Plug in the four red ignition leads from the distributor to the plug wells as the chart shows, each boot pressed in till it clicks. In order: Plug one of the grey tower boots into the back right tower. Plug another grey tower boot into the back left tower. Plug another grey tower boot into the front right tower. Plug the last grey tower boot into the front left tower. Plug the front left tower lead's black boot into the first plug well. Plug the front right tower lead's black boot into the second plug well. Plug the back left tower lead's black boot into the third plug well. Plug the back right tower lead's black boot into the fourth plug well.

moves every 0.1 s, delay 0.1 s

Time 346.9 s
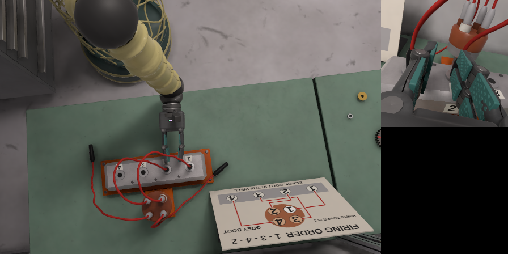C580 R490769270503519402400508499036e462641323

R526495509516509494500e481484496
R525497506517509494500e480488494
R525498503517509494500e481493492
R523500499516509493500
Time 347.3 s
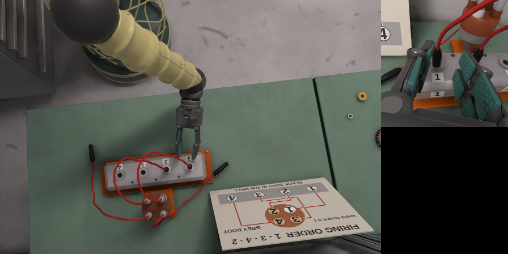C580 R501767274492542410402516516039e455634322

R522501496516508493500
R521502495516508494500
R521501495516508494500e483507487
R520501494516509493500e482511485
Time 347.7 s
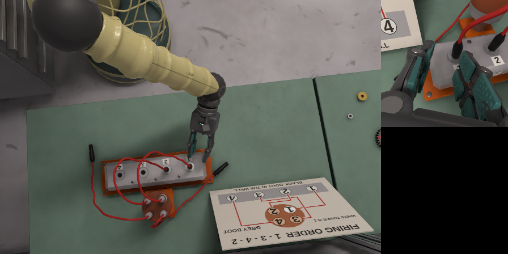C580 R511768273486564424407519533039e448634318

R520501494516509493500e484513486
R518503493516509494500
R515505491516509494500
R512508489516509493500
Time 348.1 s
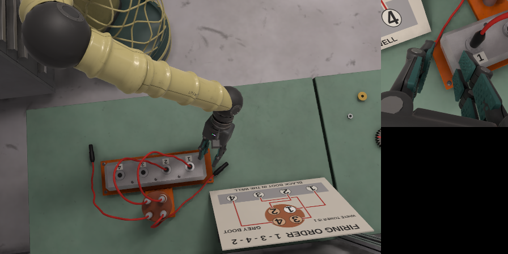C580 R520769270483581444415517550039e442640312

R508511487516508493500
R505513485516508493500e483529482
R504514485516509493500e485531483
R504514485515509494500e489530487
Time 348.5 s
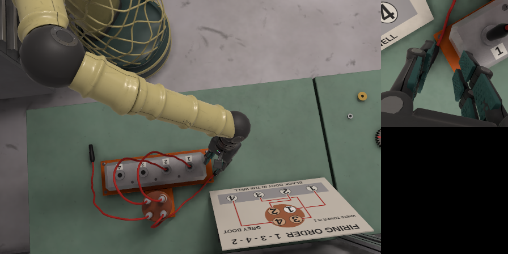C580 R525773264486594468424510564039e436651305

R505513486514508494500e492530489
R504511489511506495500
R501508493507504497500
R500505497504502498500
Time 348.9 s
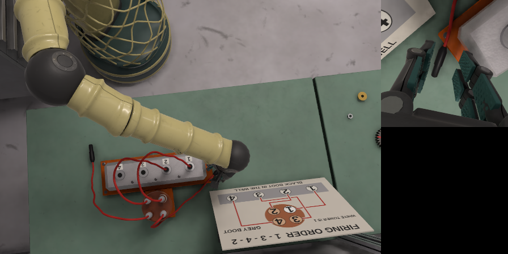C580 R527779258491599490433501574039e433663300

hold
hold
hold
R501499502
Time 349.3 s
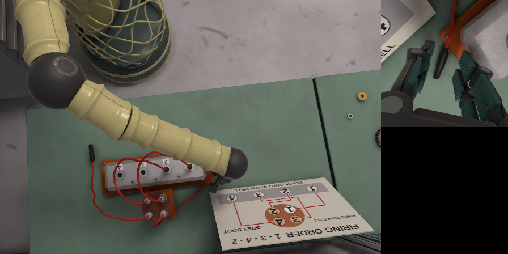C580 R527780257493600494434500575039e433665300

hold
hold
hold
R501499501
hold
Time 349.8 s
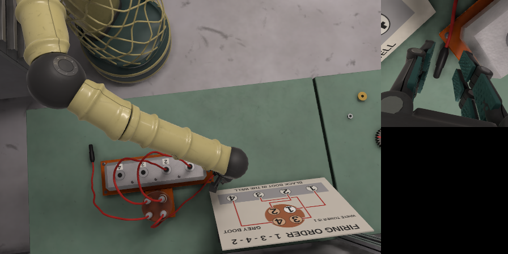C580 R527780257493600494434500575039e433665300

hold
hold
R502503503500500500488
R505508506
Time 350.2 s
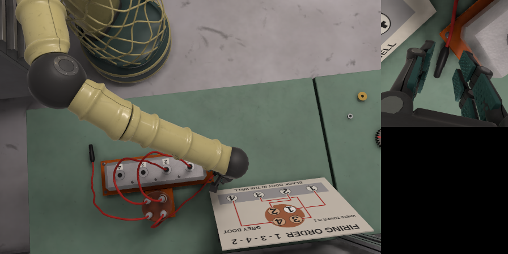C580 R527780258493600494434500575038e433665300

R509515509501501499500
R512520511501502498500
R509521508501501498500
R504520505
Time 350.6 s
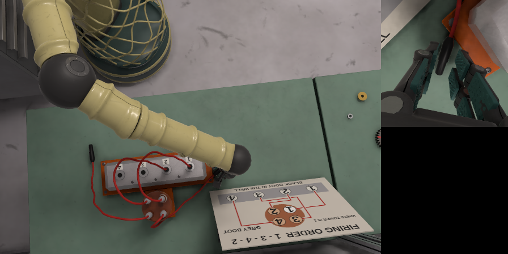C580 R531788261494600496436500576027e437668301

R501514502
R500509501
R501503501
hold
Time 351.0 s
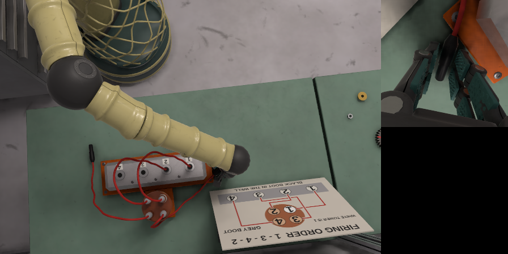C580 R532793262495600496436500576027e440672301

hold
R500499501500500500474
hold
hold
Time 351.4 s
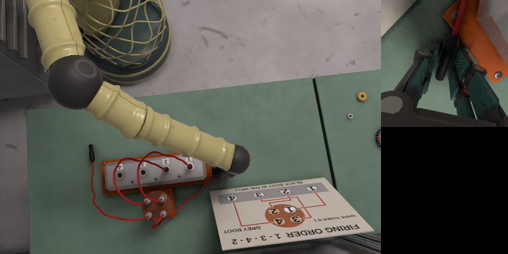C580 R532793262495600496436500576022e440672301

R499499500
hold
hold
R504500500e502505500
R511500500
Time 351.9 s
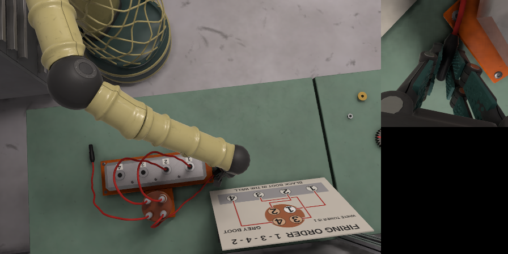C580 R532793262495600496436500576017e440672301

R517500500
R521500500
R515500499500500500514
R507499501500500500508
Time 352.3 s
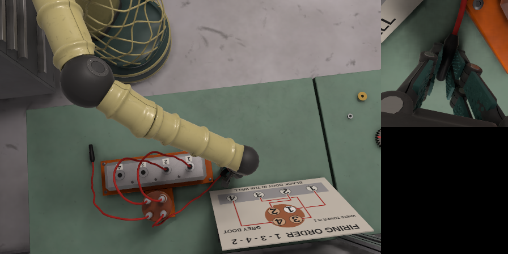C580 R539794262495600496435499576017e445675303

R502499501
hold
R497500498
R491499493
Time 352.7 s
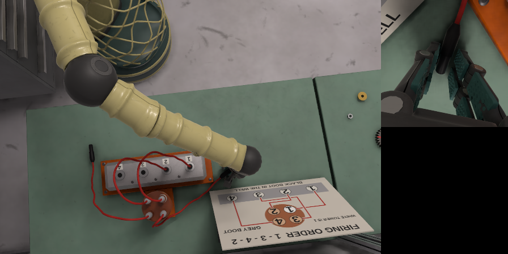C580 R540794262495600496435499576025e447676304

R486499489
R484500488
R488500491
R494499496
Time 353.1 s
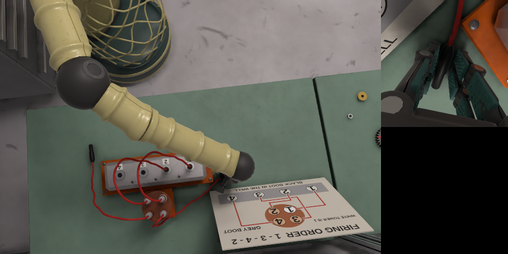C580 R534794257495600496435500576025e443675302

hold
hold
R500500501499500500475
hold
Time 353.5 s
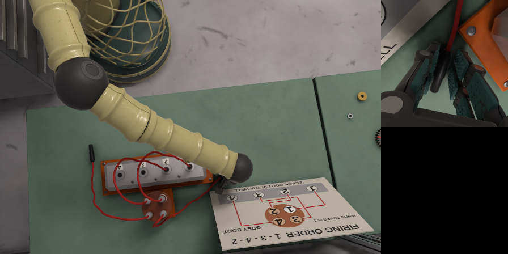C580 R534794256495600496435500576025e442675302

R500499501
hold
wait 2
R501496502
R500492503499500500500e495495499
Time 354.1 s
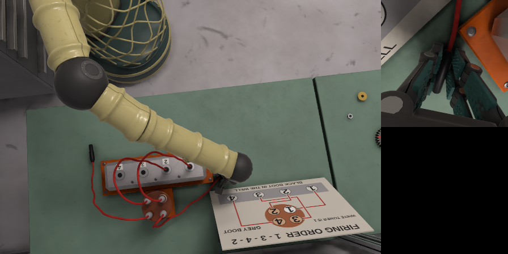C580 R534794256495600496435500576017e442675302

R497484506497498501500e494487499
R493476510494496503500e492475501
R490470516490494504500e492463504
R487466519486493506500e493457507
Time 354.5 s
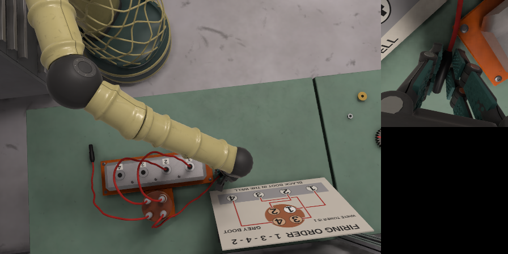C580 R532788258494599491433503574017e439669302

R486465522485492507500e497455511
R485465523484492507500e500453515
R484467522484492508500e502456517
R482469521484491508500e503460518
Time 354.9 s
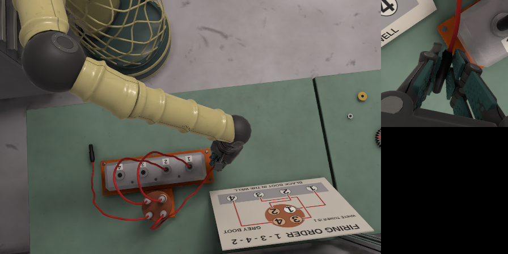C580 R526773267489594468425513564017e437649306

R478475518484491508500e503464517
R474482514484492507500e504470516
R471489510484492507500e505475515
R469494509484491507500e507480515
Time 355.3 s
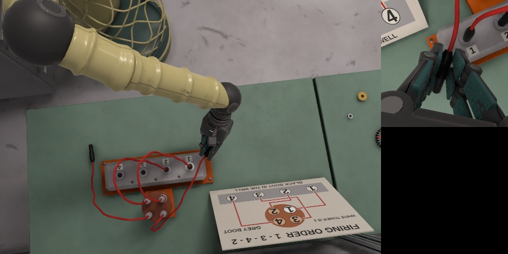C580 R516762275486582445415519550017e437633313

R467496508483491507500e509483514
R466496508483492507500e510487512
R466496508483492508500e513490512
R466496507484492507500e514493511
